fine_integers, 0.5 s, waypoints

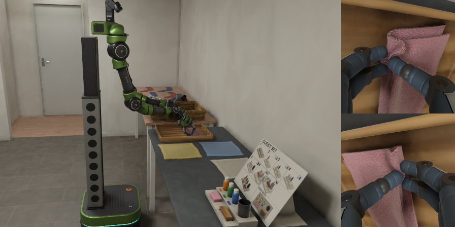R 637 -91 840, 37 0 -93, -92 10 -37, 0, tips 0 -3 142, 12 11 145, -12 11 144. L 639 107 843, 37 0 -93, 92 8 37, 0, tips 0 -3 142, 12 -20 146, -12 -20 146. Base. Camera 68 -2196 1632, 18 94 -28, 98 -18 3
63704,-9093,83995,-19078,20993,-3635,0,0,-316,14167,1152,1056,14521,-1152,1113,14440,63883,10702,84316,19193,20884,3706,0,0,-338,14158,1152,-2020,14561,-1151,-1981,14561,0,0,0

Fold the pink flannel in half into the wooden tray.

63464,-9128,83683,-19078,20996,-3640,0,0,485,13717,1152,109,14074,-1151,413,14132,63569,10693,83907,19198,20885,3714,0,0,-1038,13658,1151,-893,14169,-1151,-839,14164,-1,-18,0
